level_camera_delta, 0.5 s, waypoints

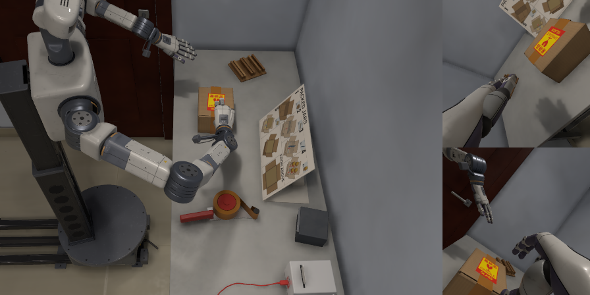R 79 1319 1098, -1 74 67, -1 -67 74, 62, tips 15 8 125, 24 85 126, 6 85 126, -10 40 66, -21 39 60. L -132 1336 1421, 0 96 27, -100 0 -1, 30, tips 55 -104 74, 27 -144 97, 4 -153 101, -17 -145 98, -40 -123 85. Base. Camera 1550, 6 81 58, 100 -7 0

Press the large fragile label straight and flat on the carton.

R500499499501500500501t500501500i500500500m500500500r500500500l500500500 L498498504500500500500t500500500i500500500m500500501r500499499l500500500 B500500499
